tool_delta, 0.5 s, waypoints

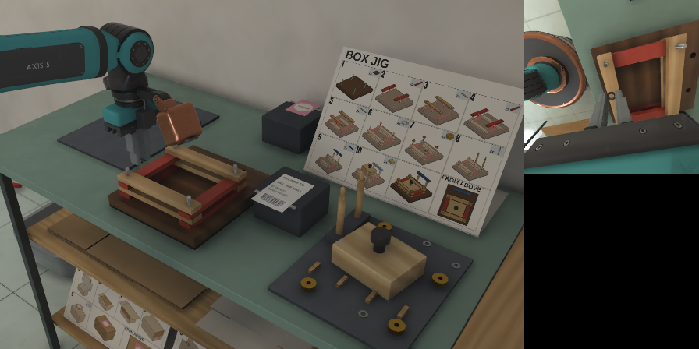R -250 587 989, 1 100 -1, 60 0 80, 14. Base. Camera 730, 0 54 84, 100 1 0

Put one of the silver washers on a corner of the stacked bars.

R548499512501501500486 B500500500
